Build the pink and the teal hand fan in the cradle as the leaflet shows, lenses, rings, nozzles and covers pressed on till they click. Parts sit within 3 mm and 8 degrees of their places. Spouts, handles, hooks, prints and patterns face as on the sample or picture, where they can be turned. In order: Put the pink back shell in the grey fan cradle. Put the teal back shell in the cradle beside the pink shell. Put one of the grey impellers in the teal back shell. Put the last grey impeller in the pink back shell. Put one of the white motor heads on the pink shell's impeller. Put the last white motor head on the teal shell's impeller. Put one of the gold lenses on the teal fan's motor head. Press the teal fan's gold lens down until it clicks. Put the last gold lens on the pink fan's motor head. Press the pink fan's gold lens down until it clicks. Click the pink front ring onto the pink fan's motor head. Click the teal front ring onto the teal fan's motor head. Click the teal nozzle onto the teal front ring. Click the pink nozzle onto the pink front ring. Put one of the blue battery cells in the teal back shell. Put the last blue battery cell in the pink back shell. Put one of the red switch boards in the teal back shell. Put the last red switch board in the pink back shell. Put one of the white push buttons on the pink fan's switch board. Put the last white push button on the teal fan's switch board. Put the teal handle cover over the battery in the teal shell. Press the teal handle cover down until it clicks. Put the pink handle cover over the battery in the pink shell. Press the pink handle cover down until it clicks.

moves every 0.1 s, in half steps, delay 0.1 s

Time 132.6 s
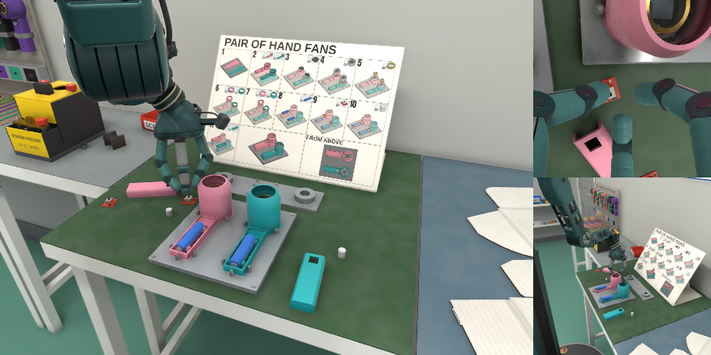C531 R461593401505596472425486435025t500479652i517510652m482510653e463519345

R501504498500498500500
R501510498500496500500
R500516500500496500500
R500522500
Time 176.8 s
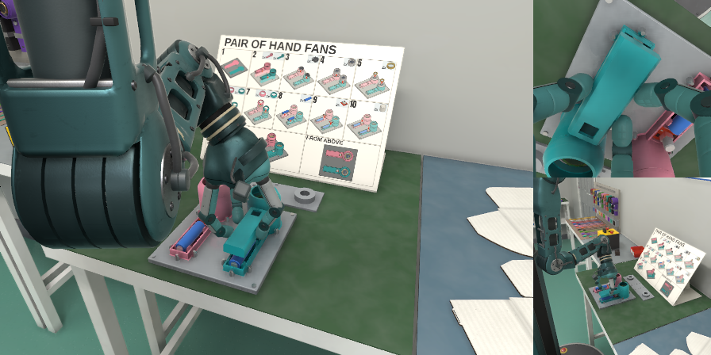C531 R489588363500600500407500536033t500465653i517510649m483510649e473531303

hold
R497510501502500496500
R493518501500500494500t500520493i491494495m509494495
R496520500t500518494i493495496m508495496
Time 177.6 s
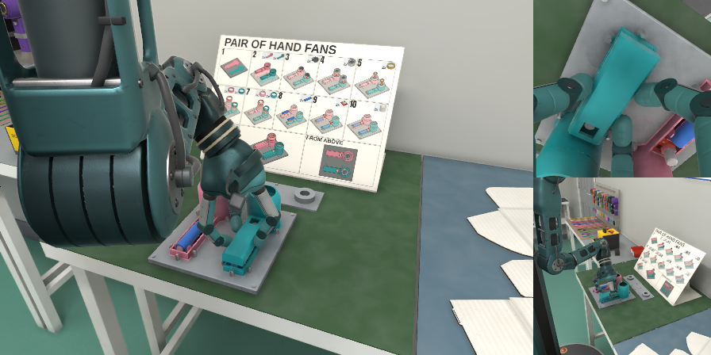C531 R488593363503600500407503536034t500465653i517510649m483510649e473531304

R500508500
R500508500
R500508500
Ri491495496m509495496
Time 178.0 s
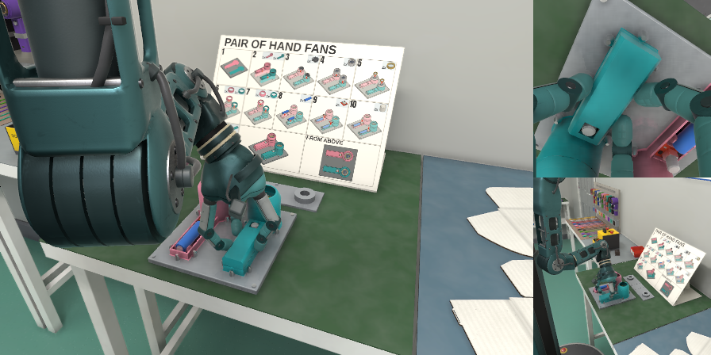C531 R488595363503600500407503536033t500465653i517510649m483510649e473531304

Rt500519494m510494495
Ri490494495
hold
Rt500515495i492496496m508496496
R500502500t500505499i497498499m503498499
Rt500499500i501500500m499500500
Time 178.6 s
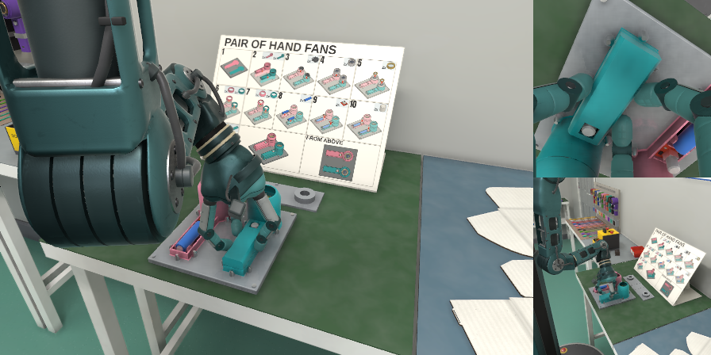C531 R488595363503600500407503536034t500465653i517510649m483510649e473531304

R500502500t500499500i501501500m499501500
Rt500499500i502501500m498501500
Rt500499500i502501500m498501500
Rt500495499i508505501m492505501
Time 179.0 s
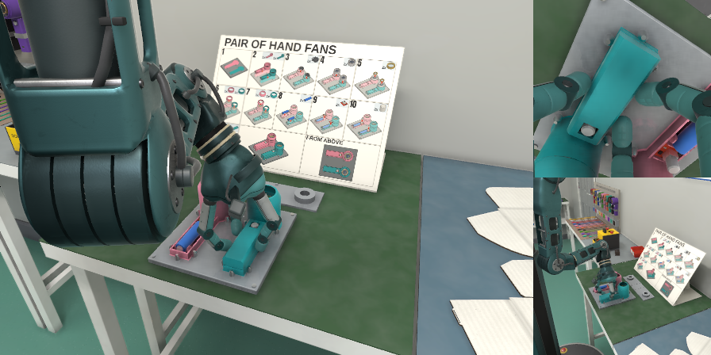C531 R488595363503600500407503536037t500462653i519511649m481511649e473531304

Rt500493499i515509502m485509502
Rt500496500i514508503m486508503
R500496500t500504500i501501502m499501502
R500476500t500511500i492496501m508496501
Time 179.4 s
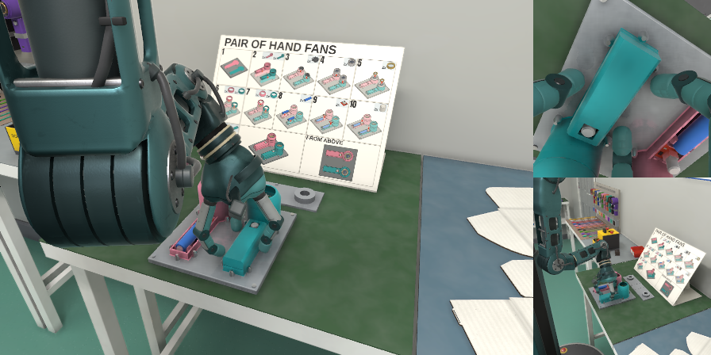C531 R488595363503600500407503536062t500456652i532518651m468518652e473531304

R501460498t500512500i491495501
R505468498501500503500t500512500i491495500m510494500
R510486496500500506500t500512500i490494500m510494500
R512498496t500512500i490494500m510494500
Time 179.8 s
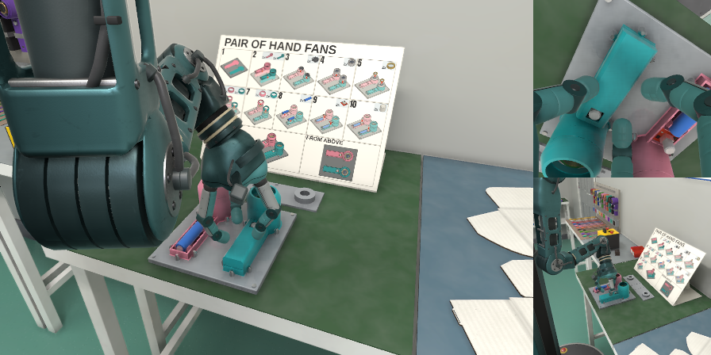C531 R489589363502600500407502536040t500469652i523514652m477513652e473531303

R510502496t500512500i490494500m510494500
R506502496t500512500i496497500m504498500
R503502499t500505500i495497500m504497500
Rt500505500
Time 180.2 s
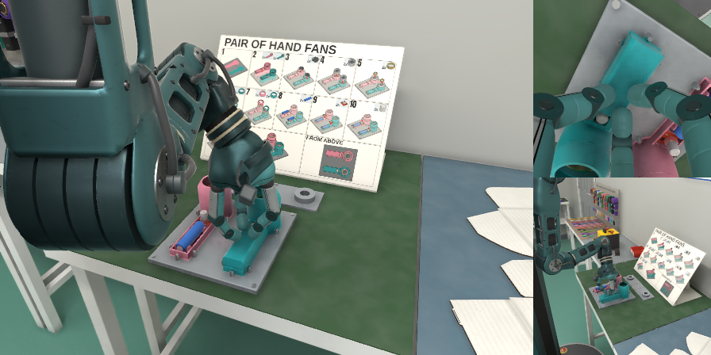C531 R491589362500600500407500536013t500484653i513507653m488507653e472531302

R499504502t500506497i490494495m510494495
R499508502t500502500i498499500m502499500
R500512500t500505497i493496496m507496496
R500514500t500511494i486492491m513492491
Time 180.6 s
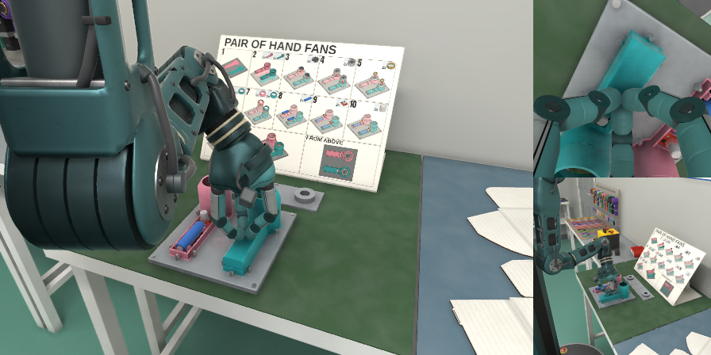C531 R491590362500600500407500536002t500490652i508504651m492504651e472531303

R501516498t500499501i502501501m498501501
R500520500
R498524499t500499501i499500500m501500500
Rt500501499i496498498m504498498
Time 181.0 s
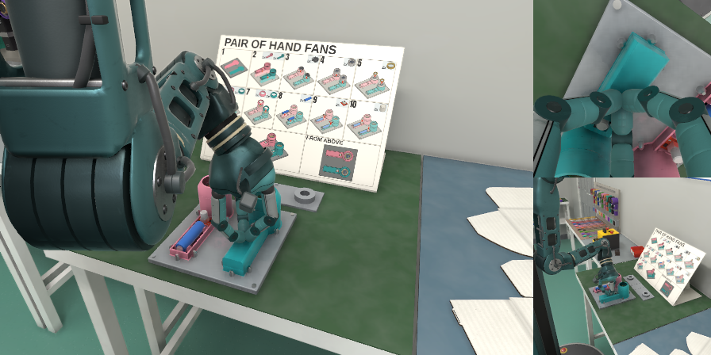C531 R491592362501600500407501536000t500492650i506504650m493504650e472531303

Rt500501500
R500524500
hold
R498522499i497498499m503498499
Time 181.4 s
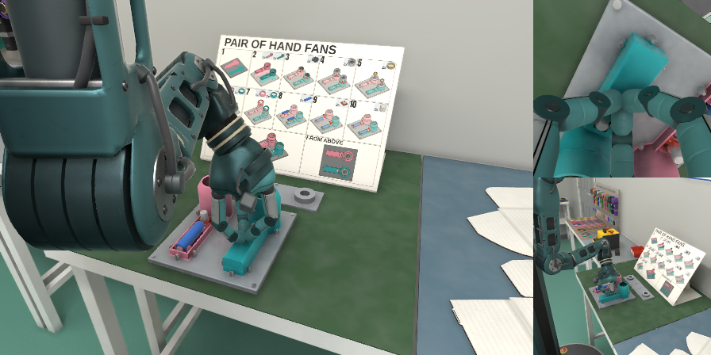C531 R491592362501600500407501536000t500492650i506504650m493504650e472531303

R498508499t500490503i507504502m493504502
R497494501t500471504i525514504m475514504
R497478503502498501500t500459503i537521503m463521503
R493460508506496500500t500464501i532519501m468519501
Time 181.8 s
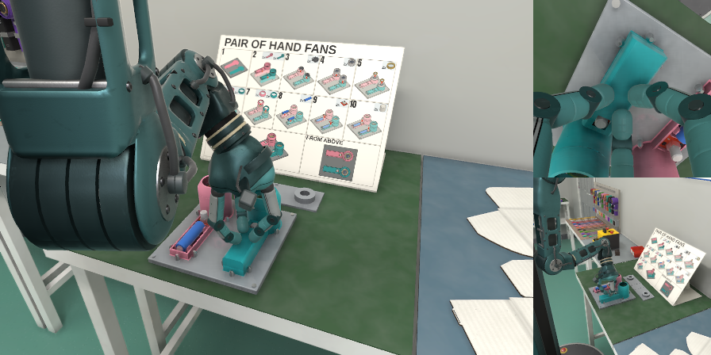C531 R491590363500600500407500536030t500475653i519511653m481511653e472531303

R475444529513488499500
R456434555520480498500t500493499
R443446580521478496500
R438468598516478493500
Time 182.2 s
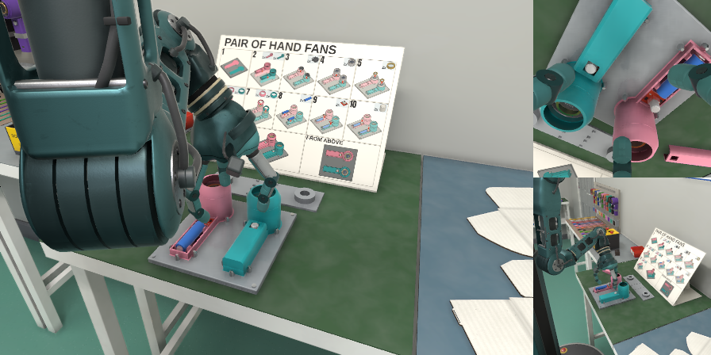C531 R484578371501599512403498525087t500448653i544526653m455526653e474531303

R435488605509482493500
R431500606504486495500
R425516599497492497500
R423532592493498497500
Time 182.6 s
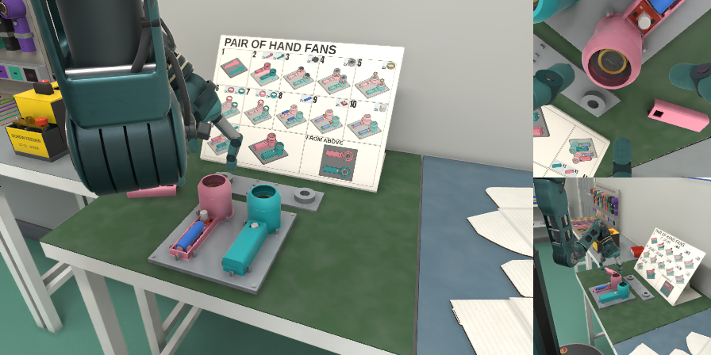C531 R469576394504598517401502513088t500448653i545526653m455526653e471532322

R422548578490506503500
R422560563488514508500
R423556535485528511500
R425544508485540511500
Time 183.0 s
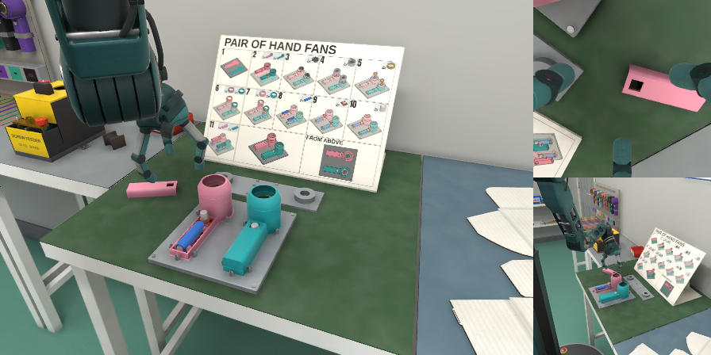C531 R452587410503600508402501520088t500448653i545526653m455526653e460526346

R444532494489538506500
R468522489493526501500
R487510490496512500500
R497502497499504502500
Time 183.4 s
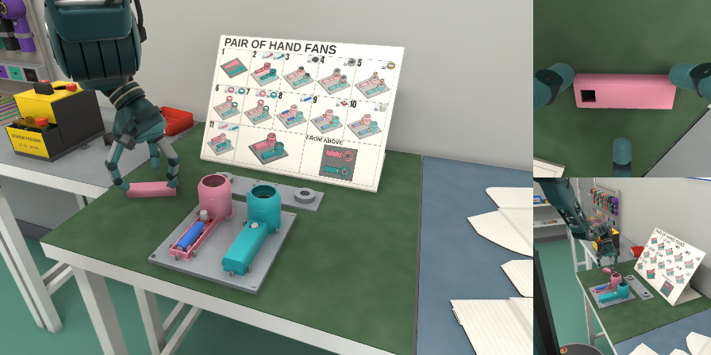C531 R441593409501600500410501543088t500448653i545526653m455526653e452518359

hold
hold
R501512498t500502500i498499500m502499500
R501522498t500508500i493496500m507496500
